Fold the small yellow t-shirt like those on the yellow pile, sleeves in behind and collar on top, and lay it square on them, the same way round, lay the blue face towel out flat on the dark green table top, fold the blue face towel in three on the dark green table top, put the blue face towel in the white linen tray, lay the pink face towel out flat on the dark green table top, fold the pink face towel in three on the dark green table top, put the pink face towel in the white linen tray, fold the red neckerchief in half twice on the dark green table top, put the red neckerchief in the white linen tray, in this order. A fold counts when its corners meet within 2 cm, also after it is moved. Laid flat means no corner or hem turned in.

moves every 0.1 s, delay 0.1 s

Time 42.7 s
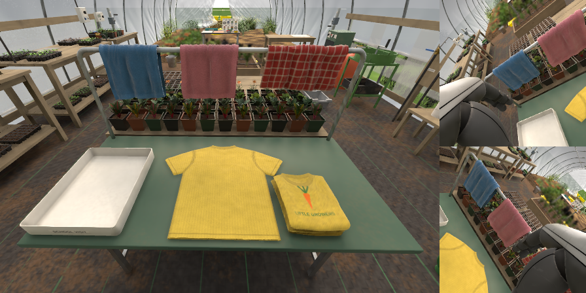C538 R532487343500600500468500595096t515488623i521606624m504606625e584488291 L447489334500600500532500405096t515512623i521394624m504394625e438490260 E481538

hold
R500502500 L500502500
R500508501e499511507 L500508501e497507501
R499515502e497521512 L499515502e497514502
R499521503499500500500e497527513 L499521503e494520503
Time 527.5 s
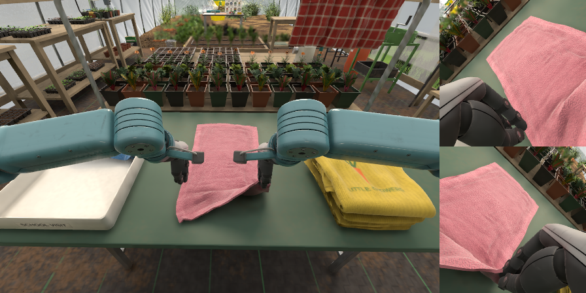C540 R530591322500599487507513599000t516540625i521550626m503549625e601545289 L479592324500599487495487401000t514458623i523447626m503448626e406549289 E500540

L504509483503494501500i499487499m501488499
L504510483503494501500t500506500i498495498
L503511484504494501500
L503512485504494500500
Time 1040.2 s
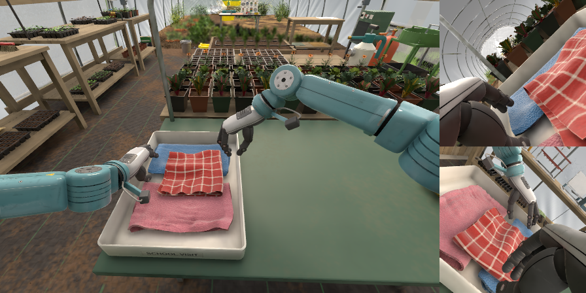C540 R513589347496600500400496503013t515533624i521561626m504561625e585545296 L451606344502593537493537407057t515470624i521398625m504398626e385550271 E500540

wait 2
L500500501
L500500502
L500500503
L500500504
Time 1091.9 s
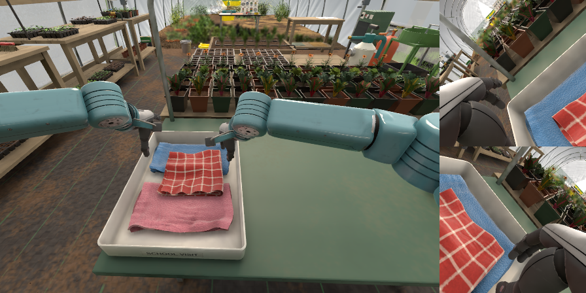C540 R509594352500600502475498597041t515532624i521584625m504593625e583545296 L452588357497599510504510401096t511495626i526361603m504388625e397534282 E500540

R503493500500483501500i500488500m500488500
R502495500500484501500i500488500m500488500e510496497
R502497500500484500500i500488500m500488500
R502497500500484500500i500495500m500488500
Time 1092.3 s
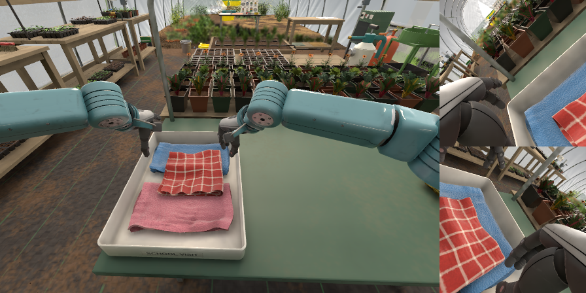C540 R510591351499600502452498588025t515533624i521568625m505577625e587543295 L452588357497599510504510401096t511495626i526361603m504388625e397534282 E500540

R502498501500484500500i500496500m500488500
R502498501500484500500t500502499i500497499m500500499
R502499500500483500500t501510497i499492498m500501499
R502498500500483501500t499500500i500499500m500496500
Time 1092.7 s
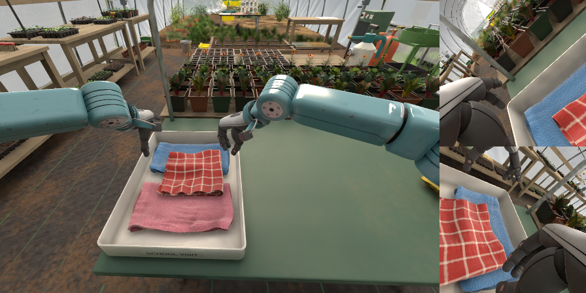C540 R511590352499600502432498574015t516533624i521561625m505565625e590544294 L452588357497599510504510401096t511495626i526361603m504388625e397534282 E500540

R503498500500484501500t500502499i500498499m500496500
R503498501500484500500t500507498i500496499m500494499
R503499500500483500500t500497501i500502501m500499500
R502499500500483500500t500498501i500502501
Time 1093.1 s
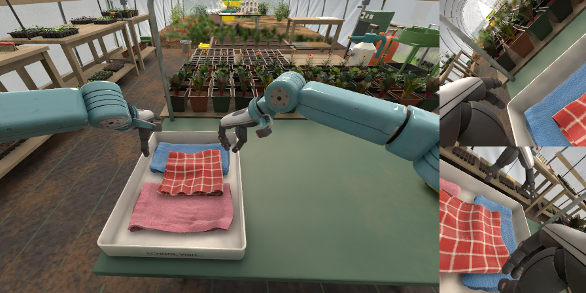C540 R512589352497600501417497555006t516538623i521557624m505562625e590546294 L452588357497599510504510401096t511495626i526361603m504388625e397534282 E500540

R502499501500483500500t499493502i500505501m500499501
R503499501500483500500
R503499500500484500500
R503499500501484500500
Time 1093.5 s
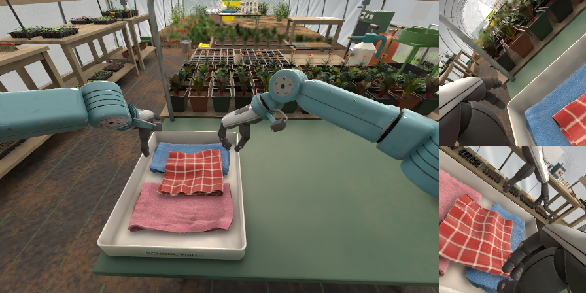C540 R513589352497600501405497532011t515534624i521560625m505561625e587548295 L452588357497599510504510401096t511495626i526361603m504388625e397534282 E500540

R503499501501485500500
R503500501500486500500e489497503
R502500500500489500500
R501500500500492500500
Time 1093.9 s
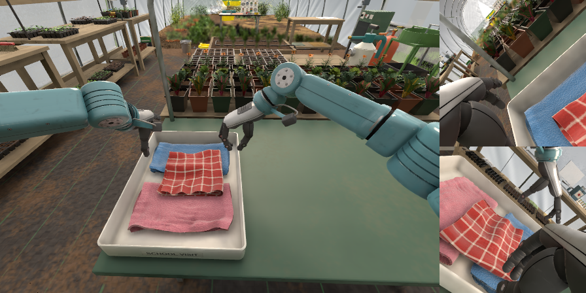C540 R514588352496600500401496511012t515533624i521561625m505561625e583549296 L452588357497599510504510401096t511495626i526361603m504388625e397534282 E500540

hold
hold
hold
R500500500500504500500
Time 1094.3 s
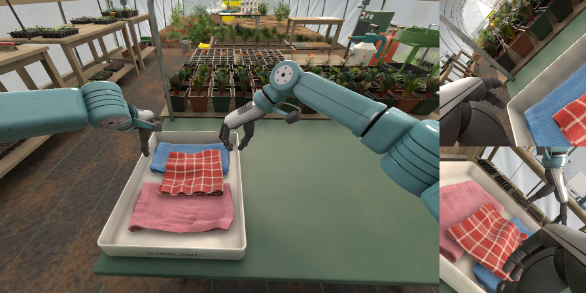C540 R515588352496600500400496503012t515533624i521561625m505561625e581548296 L452588357497599510504510401096t511495626i526361603m504388625e397534282 E500540

R500500500501508501500
R499500499501512501500
R498501498501515502500
R498501498501516503500
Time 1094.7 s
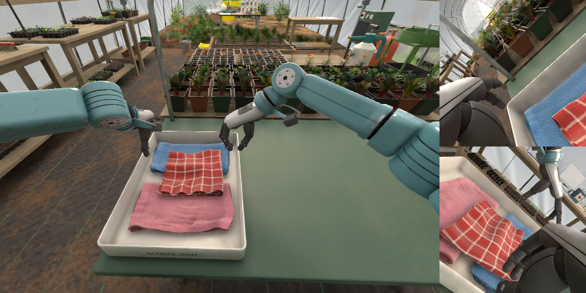C540 R514588352496600501401495514012t515533624i521561625m505561625e584549295 L452588357497599510504510401096t511495626i526361603m504388625e397534282 E500540

R498501498501516503500
R498502498501516502500
R498502499501516502500
R498502499501516503500e510495496
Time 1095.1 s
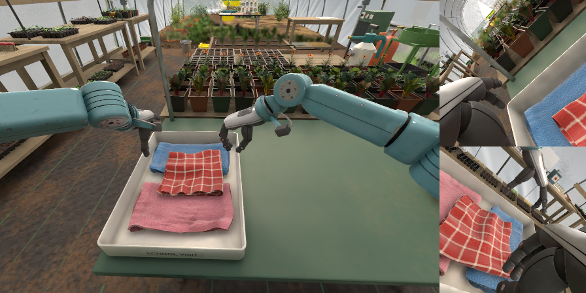C540 R513589351493600505407492537012t515533624i521561625m505561625e591549293 L452588357497599510504510401096t511495626i526361603m504388625e397534282 E500540

R497502499501516503500
R497502498501516503500
R498503498501516502500
R498502499501516502500
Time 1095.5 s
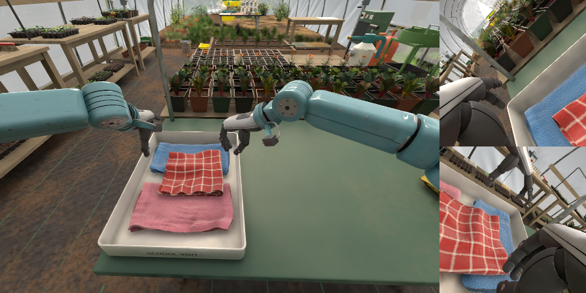C540 R512590351490599508419487557012t515533624i521561625m505561625e595548292 L452588357497599510504510401096t511495626i526361603m504388625e397534283 E500540

R498502499502516502500
R498503498503516501500
R498504498503516501500
R497504499503516502500e496503502
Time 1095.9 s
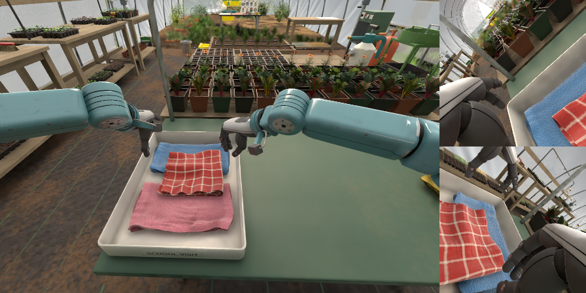C540 R512591351491599514435483574012t515533624i521561625m505561625e596548291 L452588357497599510504510401096t511495626i526361603m504388625e397534282 E500540

R497504499503516502500
R498503499503516501500
R498504499503517501500
R498505499503517502500
